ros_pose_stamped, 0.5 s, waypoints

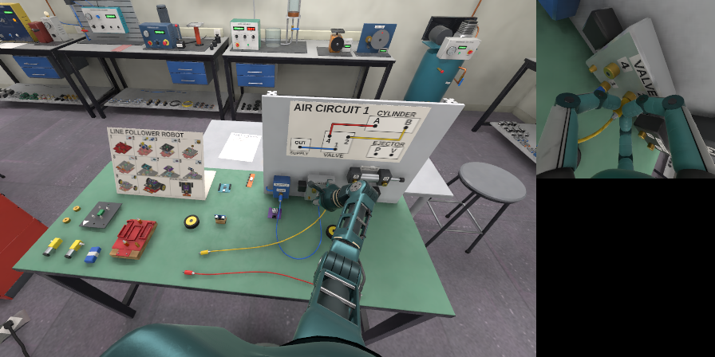R 673 239 103, 62 41 -67, 76 -51 39, 8, tips 0 -17 137, 4 2 129, -14 8 137. Base. Head 41 46. Camera 92 53 772, 53 45 -72, 65 -76 0
pose: {position: {x: 0.6729, y: 0.2390, z: 0.1032}, orientation: {x: -0.769, y: -0.492, z: -0.407, w: 0.008}}
gripper: {position: 0.0083}
thumb: {thumb_x: 0.0000, thumb_y: -0.0166, thumb_z: 0.1372}
index: {index_x: 0.0036, index_y: 0.0021, index_z: 0.1293}
middle: {middle_x: -0.0143, middle_y: 0.0083, middle_z: 0.1369}
base: {forward: 0.0000, left: 0.0000, turn_left: 0.000}
head: {pan: 0.709, tilt: 0.800}

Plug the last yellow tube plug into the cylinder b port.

pose: {position: {x: 0.6693, y: 0.2372, z: 0.1020}, orientation: {x: -0.769, y: -0.492, z: -0.407, w: 0.008}}
gripper: {position: 0.0337}
thumb: {thumb_x: 0.0000, thumb_y: -0.0258, thumb_z: 0.1362}
index: {index_x: 0.0214, index_y: 0.0120, index_z: 0.1354}
middle: {middle_x: -0.0230, middle_y: 0.0133, middle_z: 0.1359}
base: {forward: 0.0000, left: 0.0000, turn_left: -0.001}
